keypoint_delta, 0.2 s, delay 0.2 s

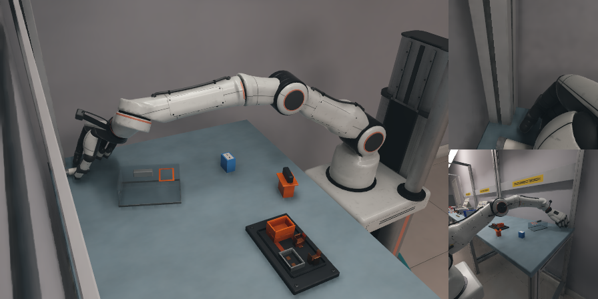R -391 677 938, -50 85 -18, -34 0 94, 28, tips 22 32 177, 22 102 178, 9 62 106, -14 57 94, -30 56 85. Base. Camera 702, 2 54 84, 100 -3 0

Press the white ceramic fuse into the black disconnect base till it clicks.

R501504499494499510501499494t500507500i500496500m500500500r500500500l500500500
